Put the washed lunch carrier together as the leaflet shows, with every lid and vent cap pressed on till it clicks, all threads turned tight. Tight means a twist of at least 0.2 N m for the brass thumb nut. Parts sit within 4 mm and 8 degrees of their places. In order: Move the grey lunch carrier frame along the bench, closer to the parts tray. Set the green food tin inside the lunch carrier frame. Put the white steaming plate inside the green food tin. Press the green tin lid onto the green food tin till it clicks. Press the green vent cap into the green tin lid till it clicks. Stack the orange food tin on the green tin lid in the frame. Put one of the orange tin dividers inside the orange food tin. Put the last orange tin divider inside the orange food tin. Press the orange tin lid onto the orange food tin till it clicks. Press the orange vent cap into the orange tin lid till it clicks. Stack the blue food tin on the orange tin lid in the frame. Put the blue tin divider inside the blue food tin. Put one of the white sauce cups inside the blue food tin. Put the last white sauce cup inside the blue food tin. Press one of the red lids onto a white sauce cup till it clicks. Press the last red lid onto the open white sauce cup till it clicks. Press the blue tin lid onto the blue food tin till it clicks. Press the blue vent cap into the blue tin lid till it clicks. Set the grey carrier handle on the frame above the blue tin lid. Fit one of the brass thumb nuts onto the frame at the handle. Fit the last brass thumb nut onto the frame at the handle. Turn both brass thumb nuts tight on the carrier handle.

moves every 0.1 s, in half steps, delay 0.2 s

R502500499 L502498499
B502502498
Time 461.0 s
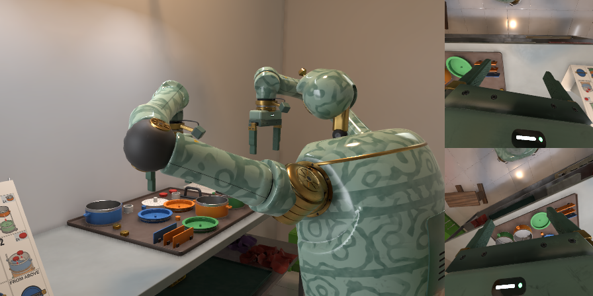C508 R535541549500600500432500427110e594500589 L469554487500600501432501427110e469519417

B506507493
B510514487
L497502499 B515520481
B519523477
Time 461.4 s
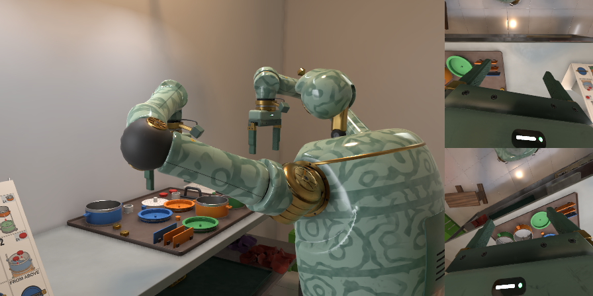C508 R535541549500600500431500428110e594500588 L467554489500600501431500428110e467519418

B521525475
R501498502 B521525474
B518523477
B515519481
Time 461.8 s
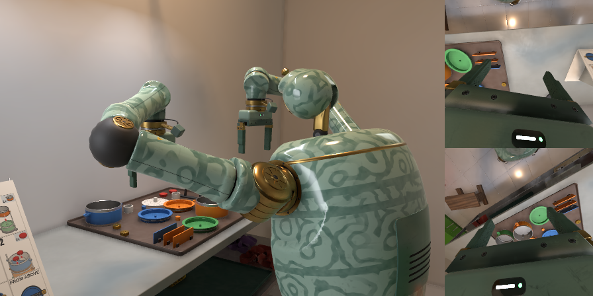C508 R527541552500600500426500433110e589500587 L455554496500600501426501433110e451519425

B511513486
B506507492
L503498500
hold
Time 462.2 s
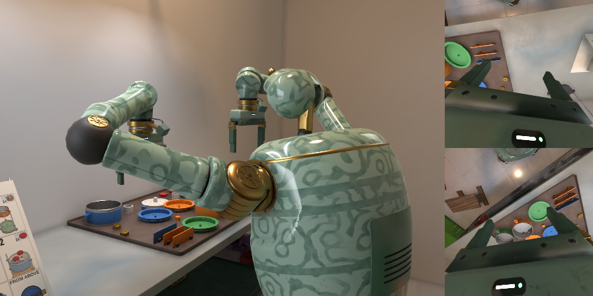C508 R522541555500600500422500437110e586500586 L447555503500600501422501437110e438519433

hold
hold
hold
hold
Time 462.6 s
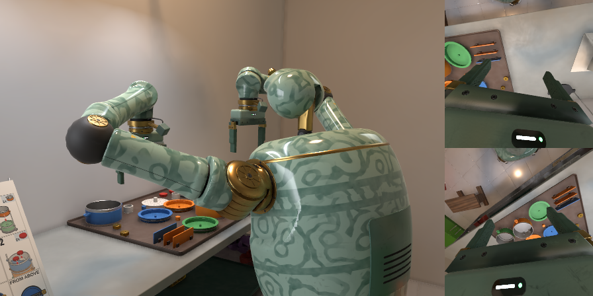C508 R522541554500600500422500437110e586500586 L448554503500600501422501437110e438519433

R501498499500502500460 L500498500500500500460
R504500502500506500460 L490498501503498503460
R505500506500512500460 L477500502505494506460
R505498506500516500462 L459500502511488509470
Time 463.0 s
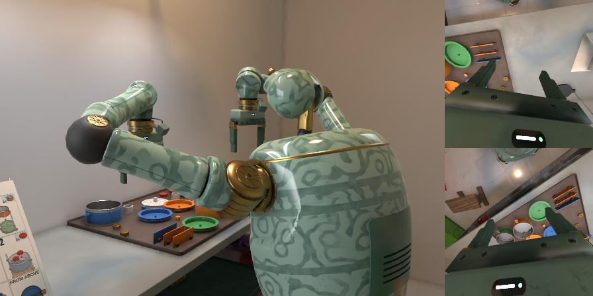C508 R522541555500600500422500438089e586500586 L447554503500600501422501437077e438519433

R508498506500520500500 L439498504514482512500
R514498512500534500500 L425496506516480515500
R520498522500550500500 L419496506517478519500
R523498525500560500500 L416496506516476521500
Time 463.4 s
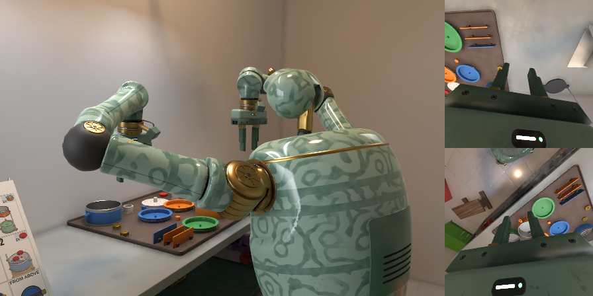C508 R523541556500600500413500450036e587500586 L436554504492599509429501429040e437522431

R524496527500564500500 L416496506516478521500
R524496527501566499500 L415496504516478523500
R523498525501566499500 L415496504514476525500
R524498527500566500500 L415494504513476523500
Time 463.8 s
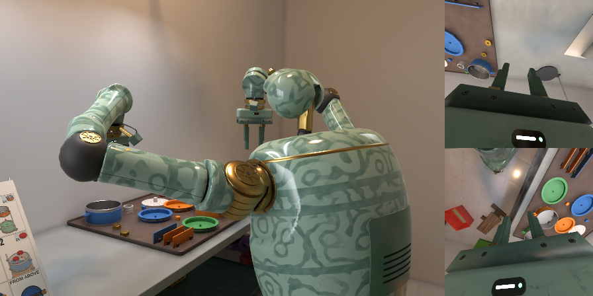C508 R528540562500600500400500494036e593501588 L418554505476595518442501418040e437526428

R524498527500564500500 L416494503513478523500
R524496527500564500500 L416494503511478525500
R524496527500564500500 L415494501510476526500
R524498527501566499500 L415494501510478526500
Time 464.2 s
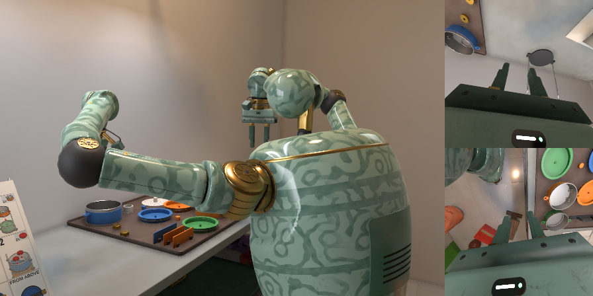C508 R533540568500600500410500543036e599503590 L399553506457588520458500409040e436529428

R524498527501566499500 L416494503509478527500
R523496525500564500500 L421500502507478526500
R524496527500564500500 L430508504506480524500
R524498527500564500500 L437518505503488516500
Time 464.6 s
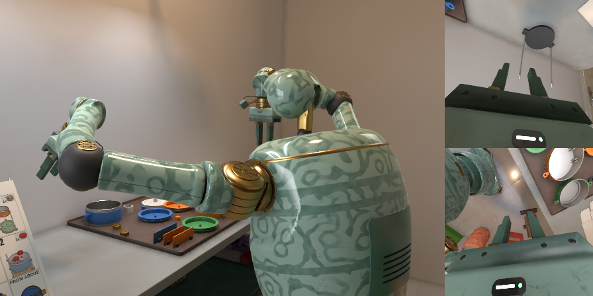C508 R538540574500600500442500581036e605504591 L380552506438577516475500403040e435531430

R524498527500566500500 L446526506
R523498525501566499500 L457530506
R523496525501564499500 L468528507e498502510
R526496525501564499500 L484516503
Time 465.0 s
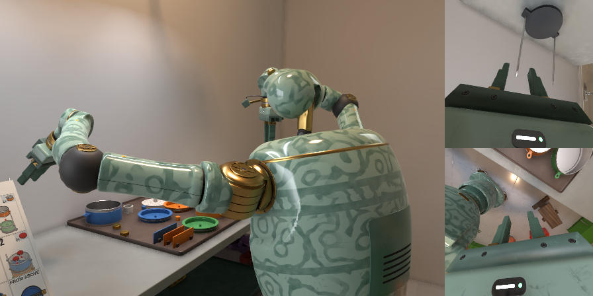C508 R543539580500600500488500599036e611506592 L367557507431571512482500402040e433533435

R526498525500564500500
R524498527500564500500
R524498527501564499500
R523498525501564499500
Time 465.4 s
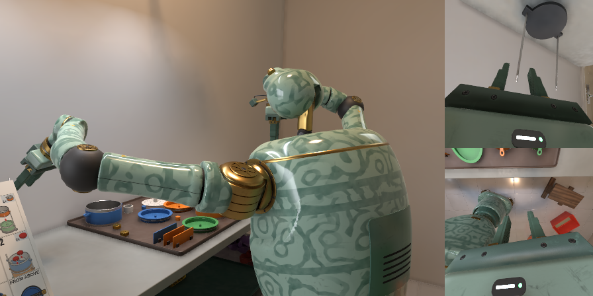C508 R548539586500600500537501593036e616508592 L363560508431571513482500402040e433534436

R523496525500564500500 L500498500
R524496527500566500500
R524498527501564499500
R523498525501564499500
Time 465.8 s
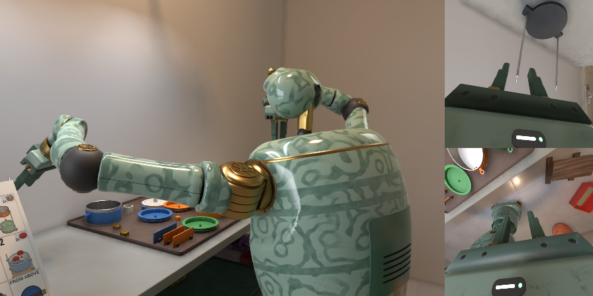C508 R553538592500600499577501563036e620510592 L363560508430571513482500402040e433534436

R523498525500564500500
R524498527500564500500
R526498525501566499500
R523496525501564499500
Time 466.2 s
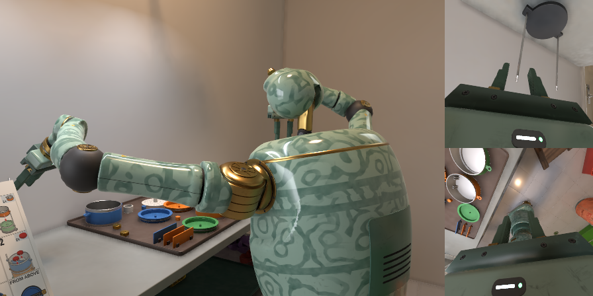C508 R558538599500600499598501518036e624512592 L363560508431571513482500402040e433534436

R523496525500564500500
R524498527500564500500
R524498527501564499500
R524498524501562499500
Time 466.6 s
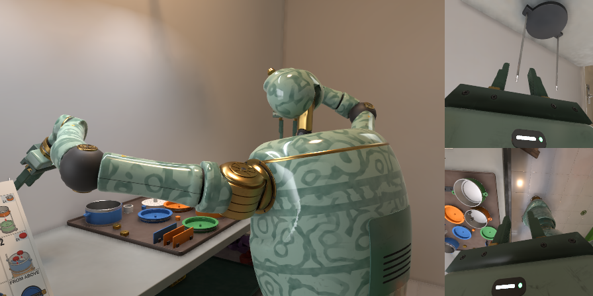C508 R563538604500600499595500469036e627514592 L363560508430571513482500402040e433534436

R522498521501556499500
R513498515500536500500
R507498507500518500500
R504498504501510499500
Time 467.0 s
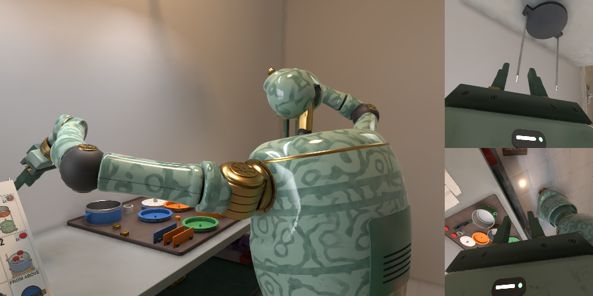C508 R568537610500600500572500431036e630515592 L363560508430571513482500402040e433534436

R506498503500510500500
R506498503500510500500
R504500502500510500500
R501500501
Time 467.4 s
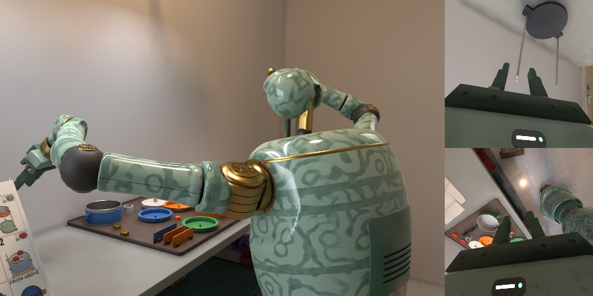C508 R569537611500600500566500425036e630515592 L363560508430571513482500402040e433534436

hold
hold
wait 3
R502498496 L501498499
hold
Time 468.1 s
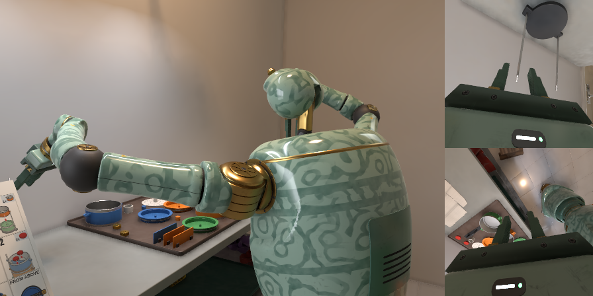C508 R569537612500600500563500422036e630516592 L363560508430571513482500402040e433534436

R501498499
hold
hold
L490508498
L479518500
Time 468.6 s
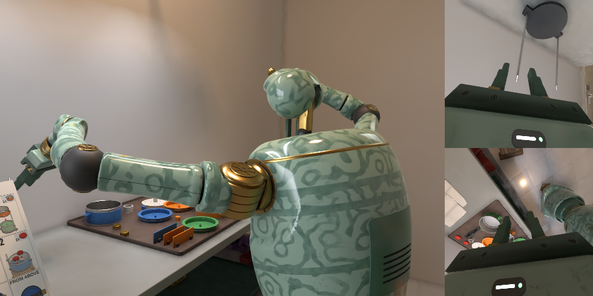C508 R569537611500600500563500422036e631516592 L363560508430571513482500402040e433534436

L473524503
L471524504
L470526503
L470524503
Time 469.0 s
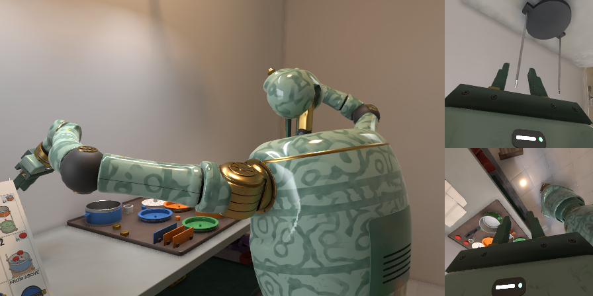C508 R569537611500600500563500422036e631516592 L359564508431571513482500402040e432535438

L474522502
L480516502
L490508501
hold
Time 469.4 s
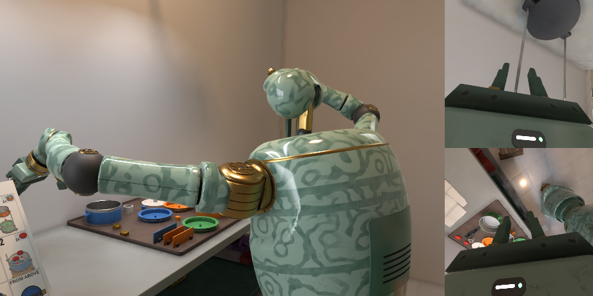C508 R569537611500600500563500422036e631516592 L352570509431571513482500402040e432537442

hold
L501498499500500500460
hold
hold
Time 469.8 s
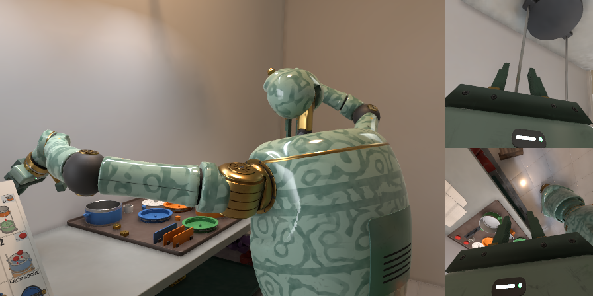C508 R569537611500600500563500422036e631516592 L351570509431571513482500402037e431537443

hold
hold
hold
L503488497
L506478495
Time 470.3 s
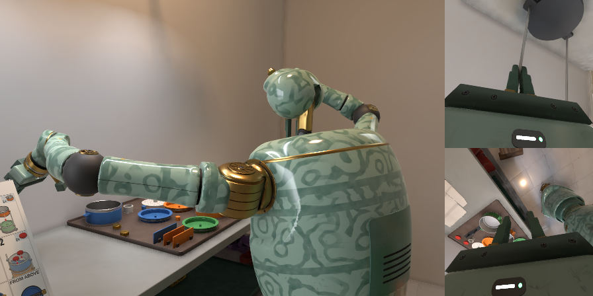C508 R569537611500600500563500422036e630516592 L351570509431571513482501402005e431537443

L507472496
L507474496
L506484497
hold
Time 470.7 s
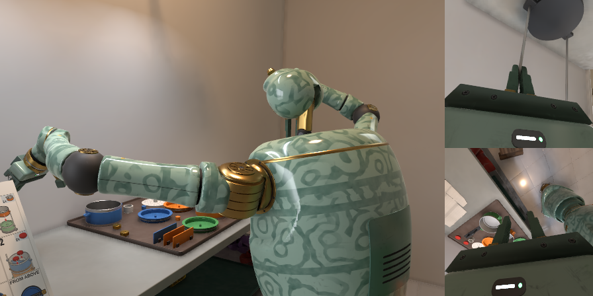C508 R569537611500600500563500422036e630515592 L352567509431571513482501402005e432536442

hold
L501496499
hold
L501496499497500503500
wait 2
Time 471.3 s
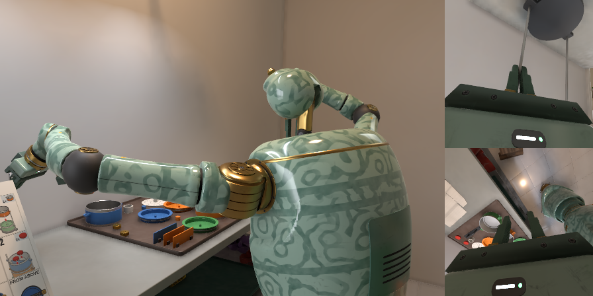C508 R569537611500600500563500422036e630515592 L353566508431571513482501402005e432536442

L519496509
L540496520
L556496533
L567496539e503490500
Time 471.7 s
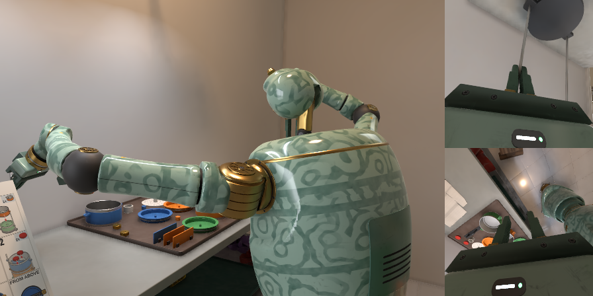C508 R569537611500600500563500422036e630516592 L354566509431571513482500402005e432536442

L575496538e503486503
L576496531e503488500
L579496525
L581498521
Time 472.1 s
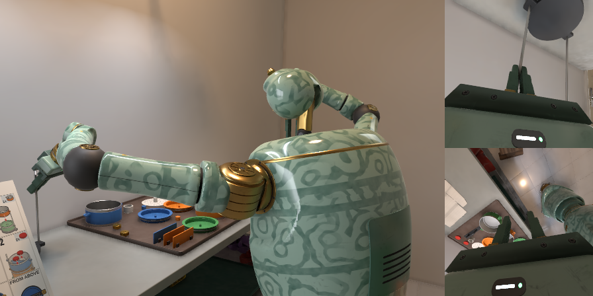C508 R569537611500600500563500422036e630515592 L368566517430571513482500402005e432534442

L583498514
L582496507
L584496500
L584498494
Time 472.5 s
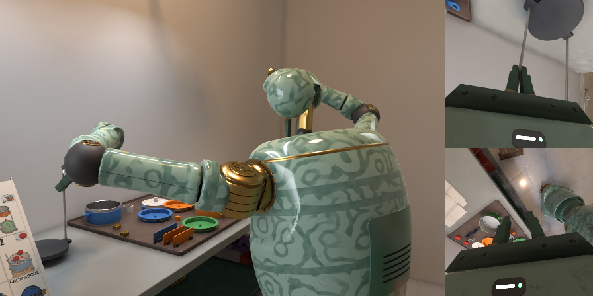C508 R569537611500600500563500422036e630515592 L386565522430571512482499402005e432532443

L583498490501500501500e507480493
L583498487
L580498487
L570502491
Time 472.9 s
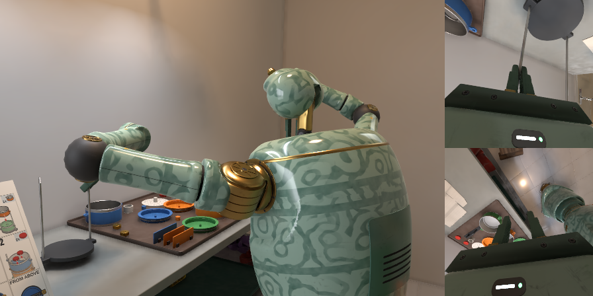C508 R569537611500600500563500422036e630516592 L404565521430571513482500402005e433529442

L546514494
L523520496
L509514498
hold
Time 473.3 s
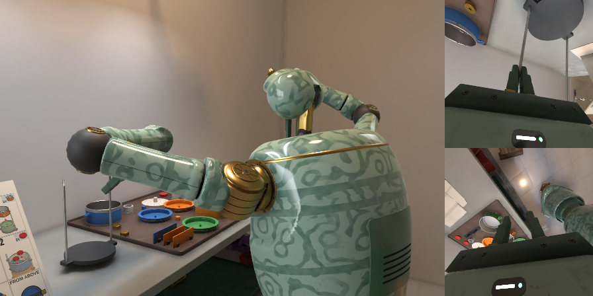C508 R569537611500600500563500422036e630516592 L418567519430570513482500402005e434526443

hold
hold
hold
L500502497
L501506499
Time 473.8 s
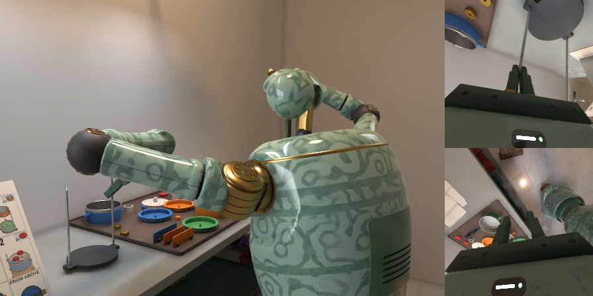C508 R569537611500600500563500422036e630516592 L419569519430571513482500402005e434526443

L501508499
L501510499
L501498499
hold
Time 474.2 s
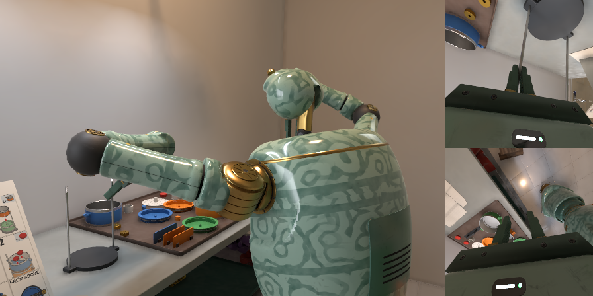C508 R569537611500600500563500422036e630516592 L419571519430570513482500402005e433527444

hold
hold
hold
hold
L500498497500500500525
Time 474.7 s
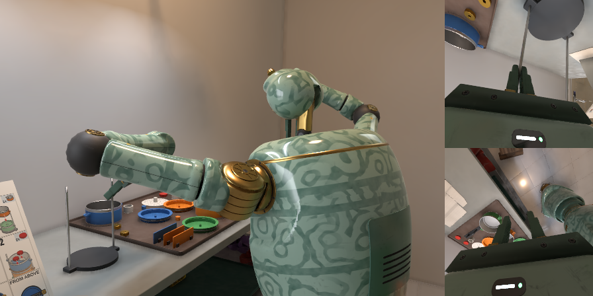C508 R569537611500600500563500422036e630516592 L419571519430570513482500402005e433527444

hold
hold
hold
L501498499
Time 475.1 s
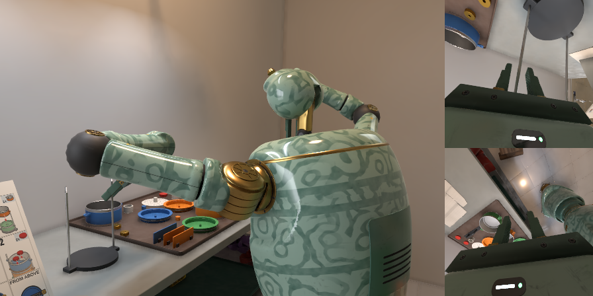C508 R569537611500600500563500422036e630516592 L419570519430571513482501402030e433527443

L513484496
L530466494
L541448492
L549440491
L543446491
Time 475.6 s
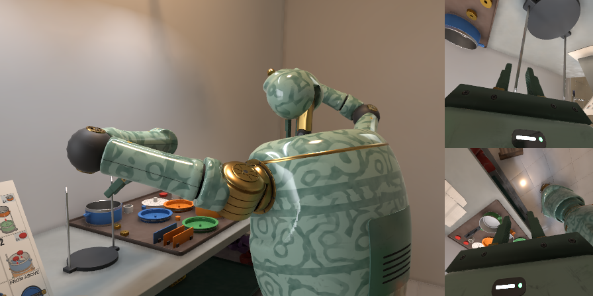C508 R569537611500600500563500422036e630516592 L422567518430570513482500402030e434524444

L534458493
L520476495
hold
hold
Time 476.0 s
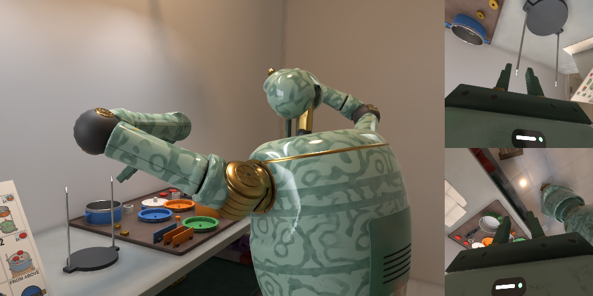C508 R569537611500600500563500422036e630516592 L431556517430570513482500402030e438515444

L499498499
hold
hold
L500498500
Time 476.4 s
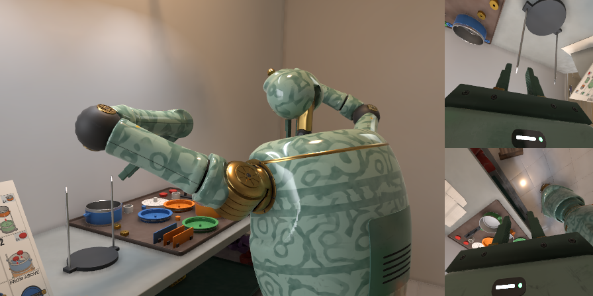C508 R569537611500600500563500422036e630516592 L432555517430571513482500402030e438514444

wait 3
B502495495
B506484483
B510471470
B514460459
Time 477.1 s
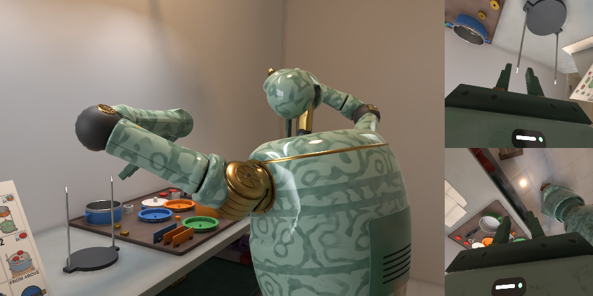C508 R570537611500600500563500422036e632516592 L432555518431571514481500402030e438514446

B517452450
B518447445
B518445444
B518447446
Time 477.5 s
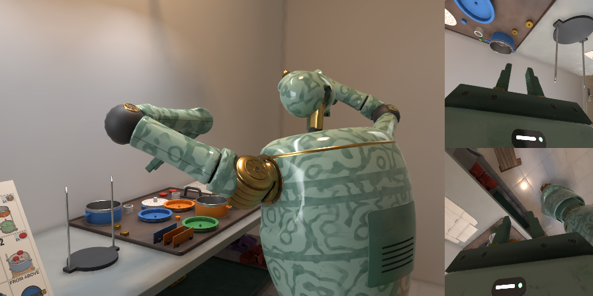C508 R597537626500600500553500415036e656516599 L449555549433571522470500405030e446514477

B516453451
L498498496 B513461460
B510472471
B506485484
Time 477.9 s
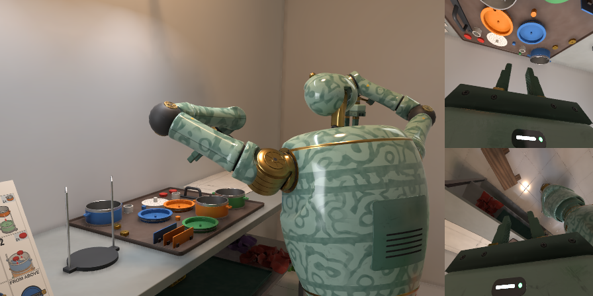C508 R637537640500600500538500408036e690516603 L479555589437570532455500411030e464514517

hold
hold
hold
hold
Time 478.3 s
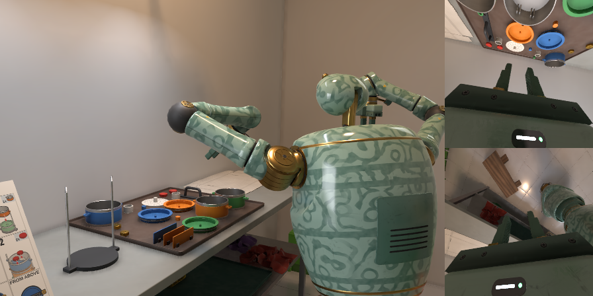C508 R652537643499600500533500406036e702516604 L490554601439570536450500414030e471514531

hold
hold
hold
hold
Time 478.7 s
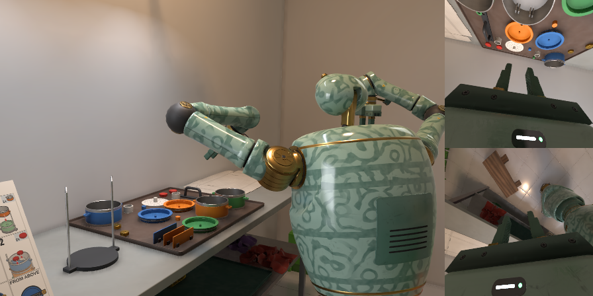C508 R651537643500600500533500406036e702516604 L490554601439571536450500414030e471514530

L503498504500502500500
L502498508502504501500
L503498515503506499500e501500503
L508498523503510499500e503496504
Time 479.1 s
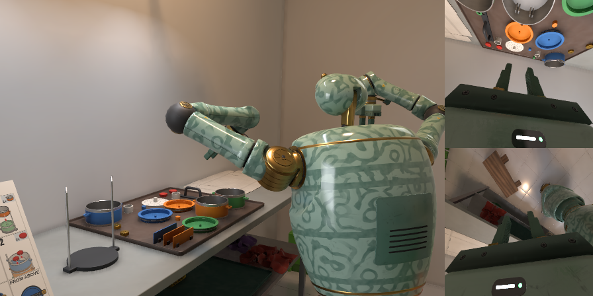C508 R651537643500600500533500406036e702516604 L490554601439571536449500414030e471514530

L511496531504514500500e503496506
L511494538506516501500e502498508
L515492544508520502500e504498509
L517488552510524503500e504498509
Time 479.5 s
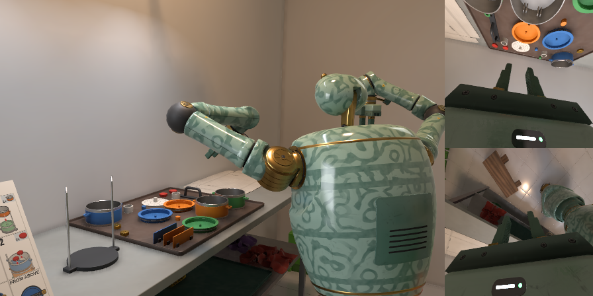C508 R651537643500600500533500406036e702516604 L491554606442570542443502418030e471514532

L522484561512530507500e503500511
L526478566513534509500e504500514
L532472572516540513500e504502514
L537466579518544517500e506500514
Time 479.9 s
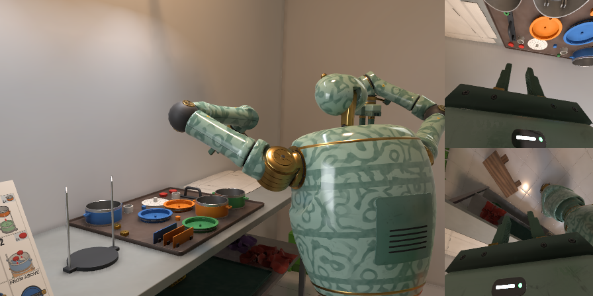C508 R651537643500600500533500406036e702516604 L495552618449565556429506429030e473513534

L543460580519548524500e506498514
L551452579521554529500e507502517
L559448577521558536500e507502517
L568446573524560545500e509502521
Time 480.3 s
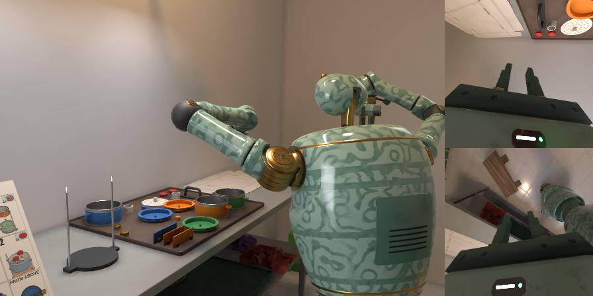C508 R651537643500600500533500406036e702516604 L502545635463551578410502456030e474513538

L578444567526564553500e509502521
L587446553530566559500e507502517
L596452540530568566500
L603464528533568574500
